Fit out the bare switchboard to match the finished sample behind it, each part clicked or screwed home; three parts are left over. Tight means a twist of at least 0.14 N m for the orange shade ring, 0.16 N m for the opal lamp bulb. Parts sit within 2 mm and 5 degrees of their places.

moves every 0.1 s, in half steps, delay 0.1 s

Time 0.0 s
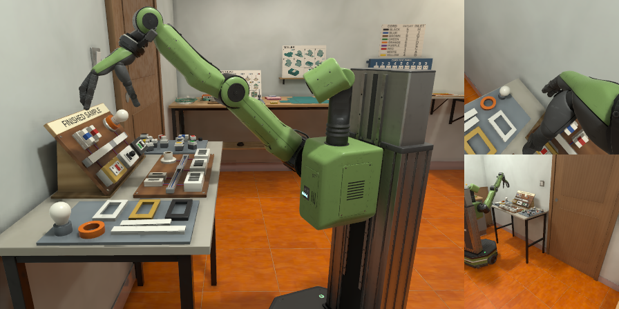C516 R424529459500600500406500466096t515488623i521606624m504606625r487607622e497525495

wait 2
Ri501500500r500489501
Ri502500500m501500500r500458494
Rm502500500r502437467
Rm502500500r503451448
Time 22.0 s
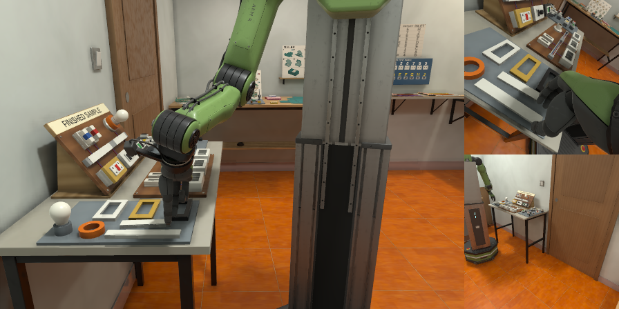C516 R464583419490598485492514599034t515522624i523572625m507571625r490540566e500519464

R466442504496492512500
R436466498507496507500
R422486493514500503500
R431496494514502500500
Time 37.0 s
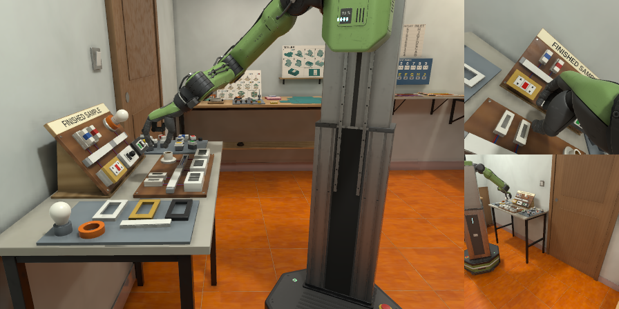C516 R438564503481598509402481507028t515525624i523568626m506569625r490540565e496512567

R394424507504536509500
R399418501498542504500
R406414494491546497500
R422416481483548490500
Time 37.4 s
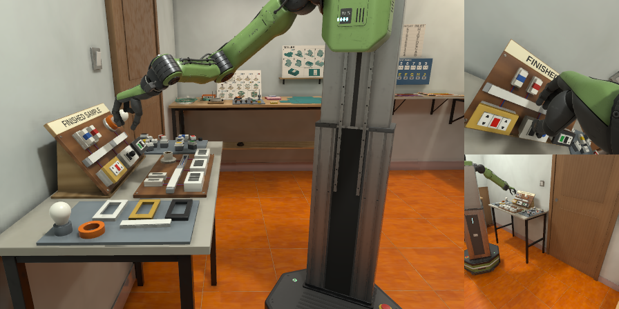C516 R415548504480597516409475532028t515525624i523568626m506569625r490540566e487510551

R439418471476546483500
R461436468478534481500
R481456472482522484500
R496478483489512491500
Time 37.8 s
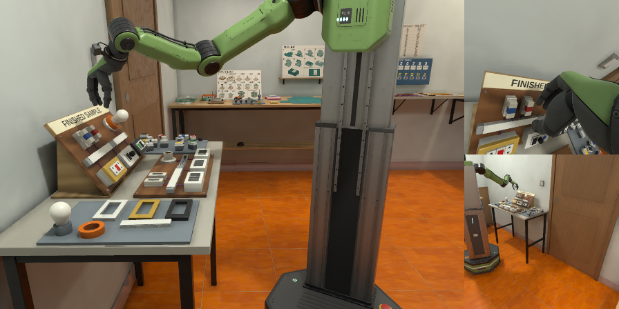C516 R401532497495600506422493562028t515525624i523568626m506569625r490540566e478502528

R499492496
hold
R500500500
hold
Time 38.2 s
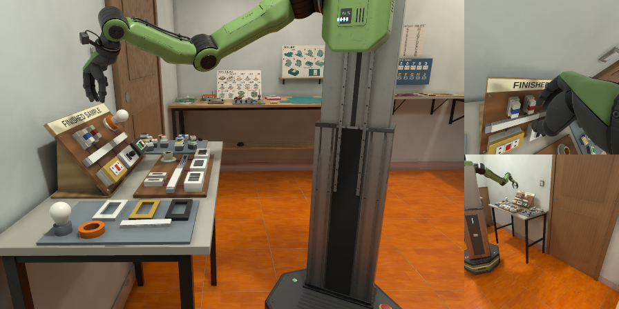C516 R401529495500600501425499566028t515525624i523568626m506569625r490540566e476499524

B502500494
B504500483
B507500470
R498500504 B510500459
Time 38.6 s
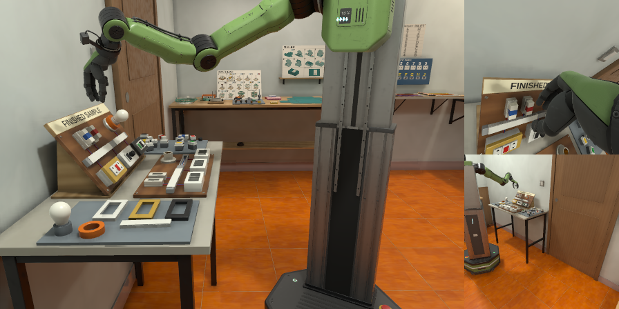C516 R400529498500600501427499568028t515525624i523568626m506569625r490540566e476499526

B512499449
B514499440
R500500500500500500500 B516499433
B518499429
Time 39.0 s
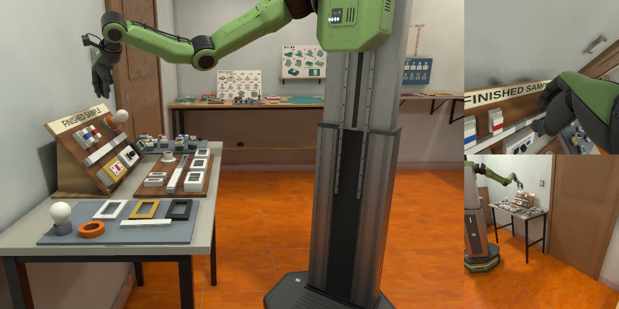C516 R395529525500600501438499578028t515525624i523568626m506569625r490540566e475499540

R501500502 B518499425
B518499424
B518499424
B518499427
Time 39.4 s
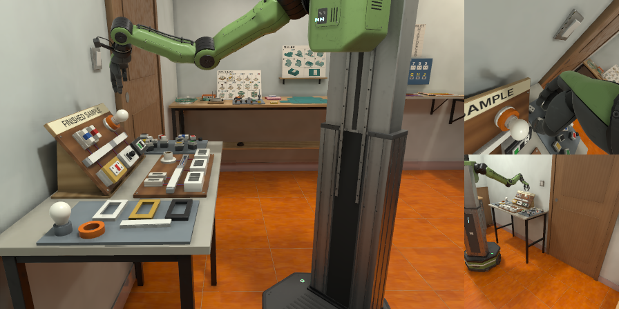C516 R396529563500600501457499590028t515525624i523568626m506569625r490540566e476499560

B516499432
B514499439
B513499447
R502498499 B511499457
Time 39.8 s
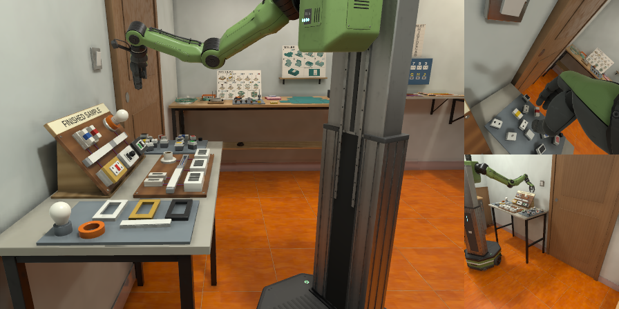C516 R404530598501600501477499597028t515525624i523568626m506569625r490540566e482499578

B508499468
R501500497 B504500480
R501498497
R502498496
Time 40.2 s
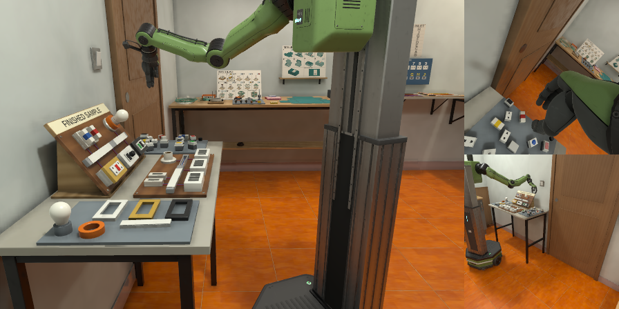C516 R410530615501600501487499599028t515525624i523568626m506569625r490540566e486499587

hold
hold
hold
hold
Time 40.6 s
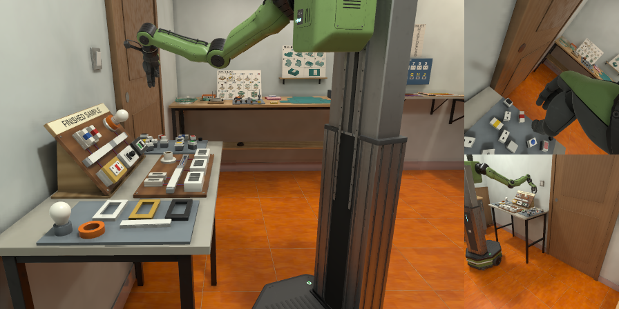C516 R411529614500600501487499599028t515525624i523568626m506569625r490540566e486499587

R500506500e500506500
R502516499e500518500
R502530499e500532500
R500542500e500540500
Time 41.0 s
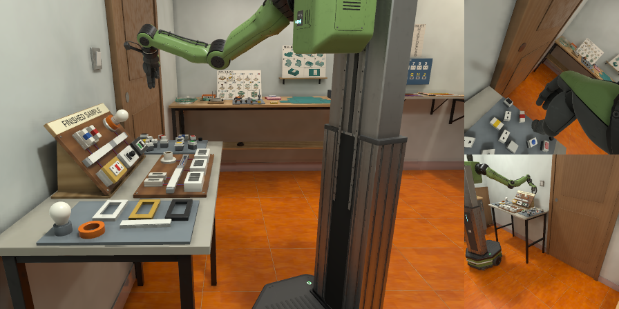C516 R411531614500600501487499599028t515525624i523568626m506569625r490540566e486501587

R498550501e502544499
R499552498e502544499
R501542497e500540500
R500536500e500538500
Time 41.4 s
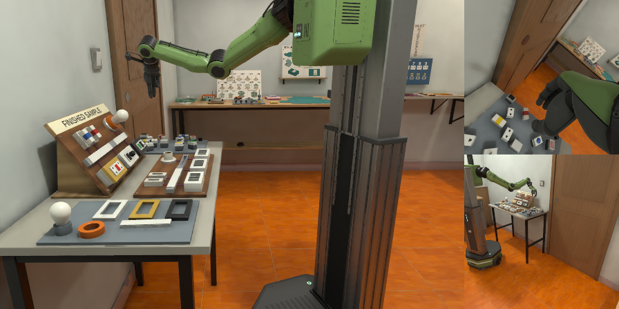C516 R411542615501600501487499599028t515525624i523568626m506569625r490540566e487510587

R500538500e500540500
R500540500e500542500
R500540500e500542500
R500540500e500540500
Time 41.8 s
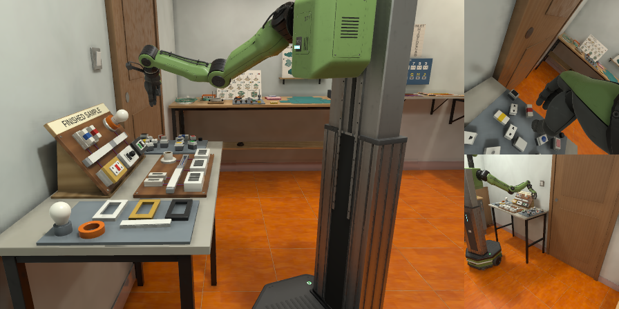C516 R411550615500600501487499599028t515525624i523568626m506569625r490540566e487519587

R499538498e500540500
R501540497e500542500
R502540499e500542500
R500540500e500540500
